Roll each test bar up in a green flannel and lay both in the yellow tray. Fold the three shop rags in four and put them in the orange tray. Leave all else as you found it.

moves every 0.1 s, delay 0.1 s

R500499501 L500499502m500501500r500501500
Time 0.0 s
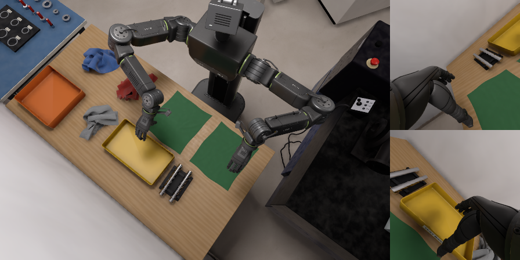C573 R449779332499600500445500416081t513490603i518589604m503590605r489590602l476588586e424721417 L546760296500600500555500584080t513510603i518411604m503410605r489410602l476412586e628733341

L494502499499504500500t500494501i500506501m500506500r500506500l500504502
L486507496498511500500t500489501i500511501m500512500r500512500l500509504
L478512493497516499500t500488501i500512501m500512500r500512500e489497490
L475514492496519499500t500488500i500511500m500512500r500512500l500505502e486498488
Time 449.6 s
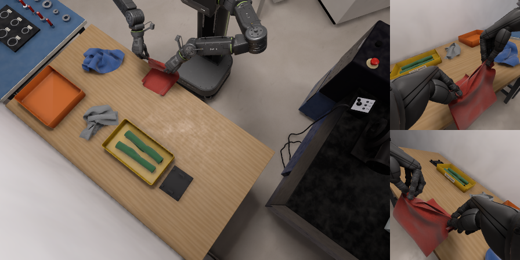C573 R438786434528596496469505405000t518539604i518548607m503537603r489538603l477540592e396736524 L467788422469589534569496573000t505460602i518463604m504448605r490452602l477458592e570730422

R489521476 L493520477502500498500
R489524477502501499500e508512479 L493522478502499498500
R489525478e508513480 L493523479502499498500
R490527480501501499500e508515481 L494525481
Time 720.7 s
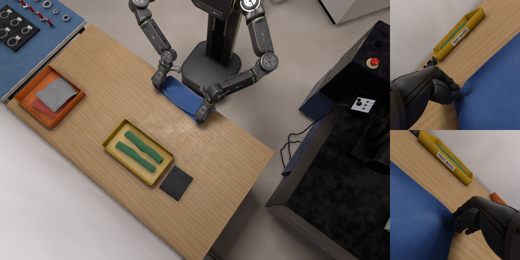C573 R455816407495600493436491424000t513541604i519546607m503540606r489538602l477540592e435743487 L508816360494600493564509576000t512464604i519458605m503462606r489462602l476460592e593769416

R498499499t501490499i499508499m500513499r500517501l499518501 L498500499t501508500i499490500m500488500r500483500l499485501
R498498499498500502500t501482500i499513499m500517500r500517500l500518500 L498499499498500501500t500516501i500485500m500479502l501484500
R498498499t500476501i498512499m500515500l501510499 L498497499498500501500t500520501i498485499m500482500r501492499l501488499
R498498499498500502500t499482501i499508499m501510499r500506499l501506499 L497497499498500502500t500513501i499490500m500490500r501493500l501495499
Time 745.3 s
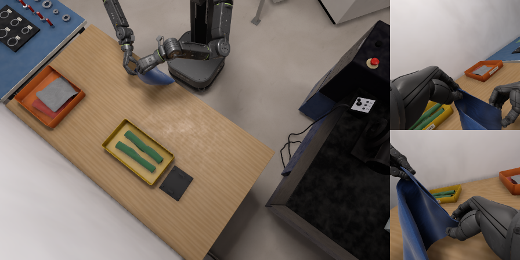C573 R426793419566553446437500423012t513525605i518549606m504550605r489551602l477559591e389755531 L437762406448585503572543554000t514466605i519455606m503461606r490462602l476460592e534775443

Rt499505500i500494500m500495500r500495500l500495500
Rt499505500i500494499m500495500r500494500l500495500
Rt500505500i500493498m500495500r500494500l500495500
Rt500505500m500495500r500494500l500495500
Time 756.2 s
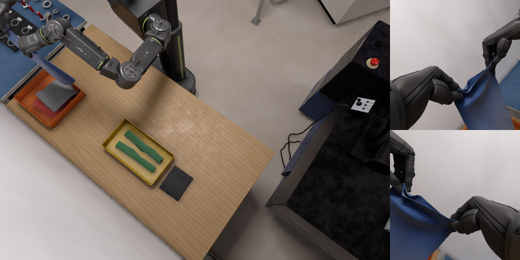C573 R307716420485588454449453428000t513535605i518542605m503541606r489538603l477540592e329701532 L334716400444583506575547546000t514466605i519455606m503461606r490462602l476460592e434729378

hold
hold
hold
hold
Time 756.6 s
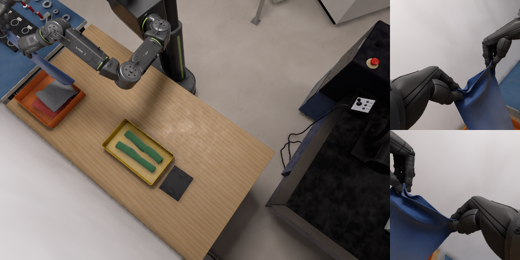C573 R307716420485588454449453428000t513535605i518542605m503541606r489538603l477540592e329701532 L333716400444583506575547546000t514466605i519455606m503461606r490462602l476460592e434729378

hold
L501499500
hold
R502499501 L502499501
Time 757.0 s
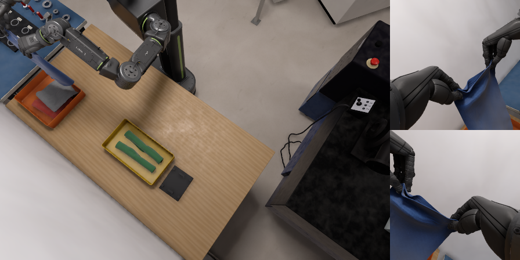C573 R307716420485588454449453428000t513535605i518542605m503541606r489538603l477540592e329701532 L333716400444583506575547546000t514466605i519455606m503461606r490462602l476460592e434729378

hold
hold
hold
hold
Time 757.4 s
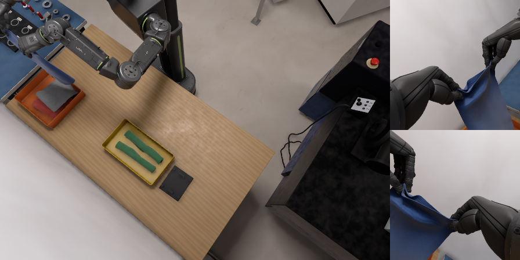C573 R307716420485588454449453428000t513535605i518542605m503541606r489538603l477540592e329701532 L333716400444583506575547546000t514466605i519455606m503461606r490462602l476460592e434729378

hold
hold
hold
hold
hold
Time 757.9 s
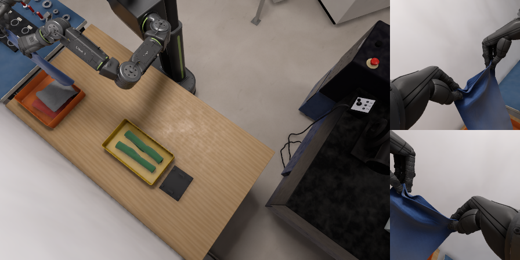C573 R307716420485588454449453428000t513535605i518542605m503541606r489538603l477540592e329701532 L333716400444583506575547546000t514466605i519455606m503461606r490462602l476460592e434729378

hold
hold
hold
hold
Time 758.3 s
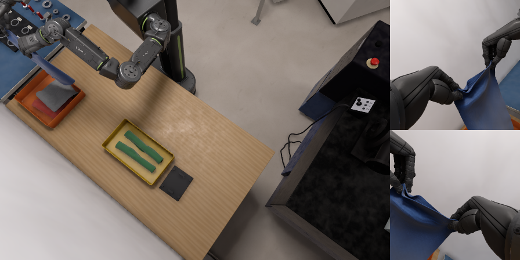C573 R307716420485588454449453428000t513535605i518542605m503541606r489538603l477540592e329701532 L333716400444583506575547546000t514466605i519455606m503461606r490462602l476460592e434729378

hold
R501503501500502500500 L500503498500502500500
R502507501500503500500 L499506496500503500500
R503510500500504500500 L498509494500504500500
R503510500500504501500e497503497 L498509493500505500500
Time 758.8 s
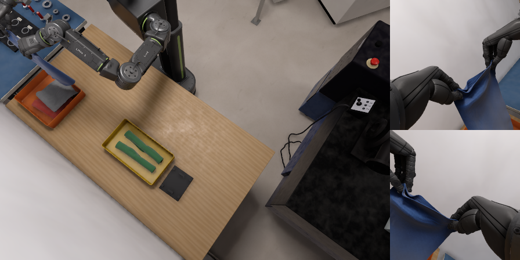C573 R307718420483588455447453429000t513535605i518542605m503540606r489538603l477540592e329701531 L333718399445583508576547544000t514466605i519455606m503461606r490462602l476460592e434731377

R503510500500505501500e496505497 L499510493500505500500
R502510501500505500500e495506497 L499510494500505500500
R502511501500505500500 L498510494500504500500
R503510501500505500500 L498509494500504500500
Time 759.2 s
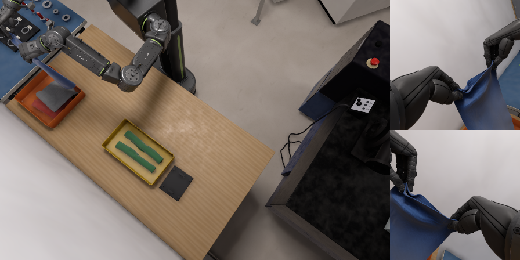C573 R308722420481588456443453433000t513535605i518542605m503540606r489538603l477540592e328702531 L331721397445583511579547540000t514466605i519455606m503461606r490462602l476460592e435734376

R503511501500504500500 L498510494500505500500
R503510501500504500500 L498509494500505500500
R502510501500503500500 L498509495
R501510501500503500500 L499509497500502500500
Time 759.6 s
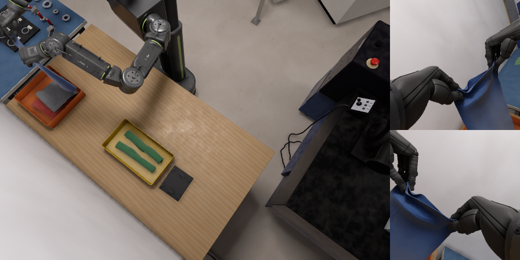C573 R308726420478587457440453436000t513535605i518542606m503540606r489538603l477540592e328703530 L330725395446583514581547536000t514466605i519455606m503461606r490462602l476460592e435737375

R501510501 L499508498500502500500
R501509501501502500500 L500508499500502499500
R501509501 L500508498
R501509500501501499500 L500508498500501499500
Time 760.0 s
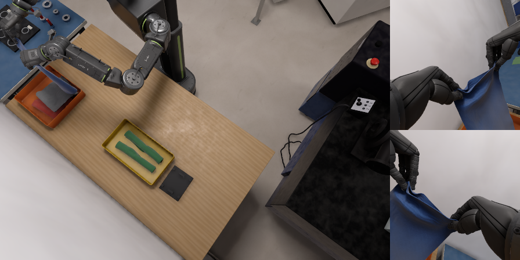C573 R308729420477588458438454437000t513535605i518542606m503540606r489538603l477540592e327703529 L329728394447583515582546534000t514466605i519455606m503461606r490462602l476460592e435739375

R500510500501501499500 L499508498500501499500
R500510500 L499508498
R497509497 L498508496
R495509494501500499500 L497509493500500499500
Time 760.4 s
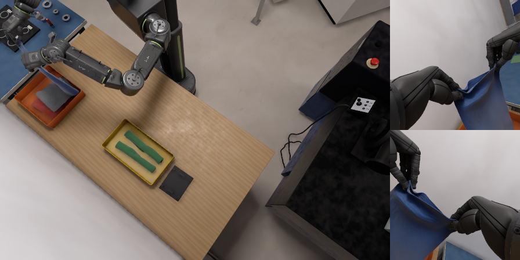C573 R308733419478588458437455437000t513535605i518542606m503540606r489538603l477540592e326704528 L329731393447584516583545534000t514466605i519455606m503461606r490462602l476460592e435741375

R493509491501499499500e498501489 L496509491500499499500
R491510489501498499500e498501488 L495510490500498499500
R490510487500497500500 L494510490500497499500
R487510486499497501500 L493511489500497500500
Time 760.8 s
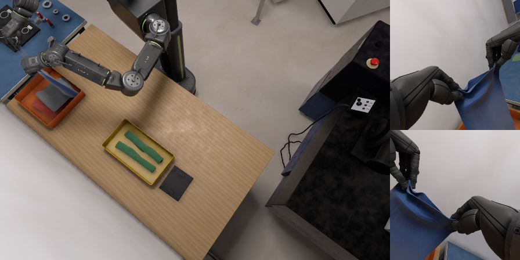C573 R305736415480589459438456435000t513535605i518542606m503540606r489538603l477540592e325705525 L327734390448584516582544535000t514466605i519455606m503461606r490462602l476460592e434742375

R486511484499496501500 L492511488499496501500
R485511483499496501500 L491512487499496501500
R484512481499496501500 L490513484499496501500
R483513479499496501500 L489515482499496501500
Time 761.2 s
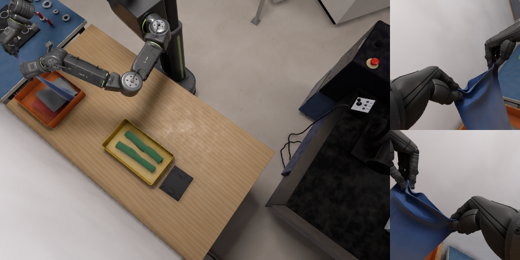C573 R300740409481588457441455433000t513535605i518542606m503540606r489538603l477540592e323708519 L323739385447584513581545538000t514466605i519455606m503461606r490462602l476460592e433744375

R482515477499496502500e496510476 L488516481499495502500e494506503
R482514478498496502500e497510477 L488515482
R487509485 L492509487499497501500
L496504494
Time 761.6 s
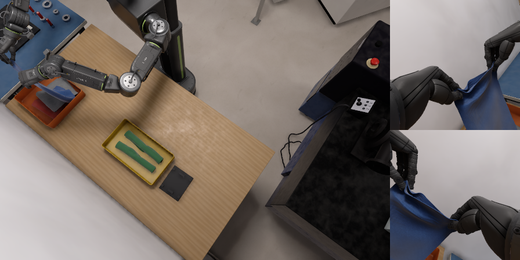C573 R294745402482588456444454431000t513535605i518542606m503540606r489538603l477540592e322711514 L319744379445583510578547541000t514466605i519455606m503461606r490462602l476460592e431746376

R499500499 L500500499
hold
hold
hold
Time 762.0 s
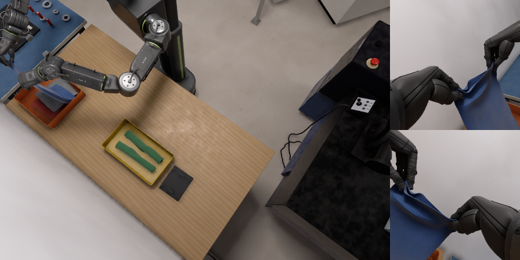C573 R293746401482587455445453431000t513535605i518542606m503540606r489538603l477540592e322712512 L318744379445583509578547542000t514466605i519455606m503461606r490462602l476460592e431746376

hold
hold
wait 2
L502499500
hold
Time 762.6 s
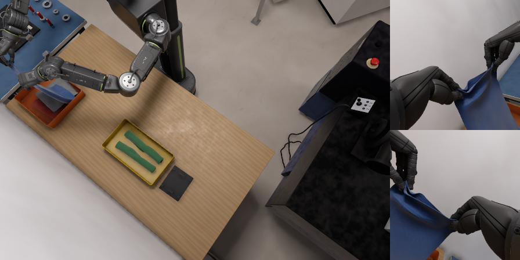C573 R293746401482587455445453431000t513535605i518542606m503540606r489538603l477540592e322712512 L318744379445583509578547542000t514466605i519455606m503461606r490462602l476460592e430746376

hold
R495506491499499501500 L498506491499499501500
R490513481499498501500 L493513483499498502500
R485519473498497502500 L490520476499497502500
R484521471498497502500 L489522474499497503500
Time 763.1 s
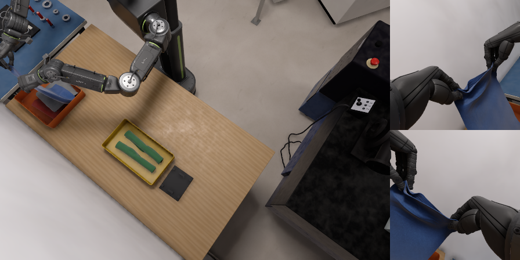C573 R291748397482587454446452431000t513535605i518542606m503540606r489538603l477540592e322713509 L316747375444582508577548543000t514466605i519455606m503461606r490462602l476460592e430748376

R485521473497497502500 L489522475498497503500
R487521476496498503500 L490522477497497504500
R487522477496498503500 L491522478497498504500
R487522477496499503500 L491523479497498504500
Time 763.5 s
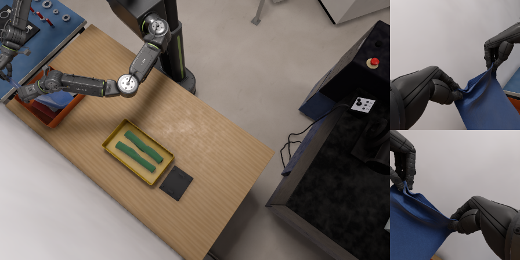C573 R285757386481585450450448431000t513535605i518542605m503540606r489538603l477540592e321722497 L311756365440580504573552544000t514466605i519455606m503461606r490462602l476460592e428753378

R488523480496499503500 L491523481
R490524483 L491524483498499503500
R491524486497500503500 L492523484498499503500
R492523487 L493523486
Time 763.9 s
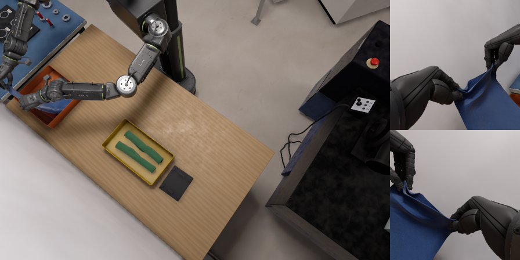C573 R281766379480583447452445432000t513535605i518542605m503540606r489538603l477540592e321731490 L308764359437578502571556544000t514466605i519455606m503461606r490462602l476460592e425757380

R496520492e503519485 L497521492
R499517498500500499500 L501518498500500499500
R503515503502500498500 L504516502501500497500
R505514506503500498500 L505514505502500496500e500501500
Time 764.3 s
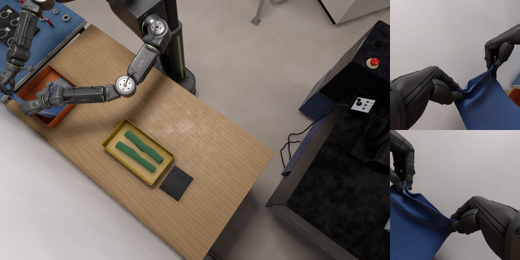C573 R280772377480583447452445432000t513535605i518542605m503540606r489538603l477540592e322736487 L307771357438578502571555544000t514466605i519455606m503461606r490462602l476460592e424760381

R508512510506500497500 L509511510503500494500e505500498
R512509515507500495500 L513508515505499492500e507499496
R515506519509500494500 L516506519505499490500e508497495
R516506522510499493500e499484511 L518506521506500490500
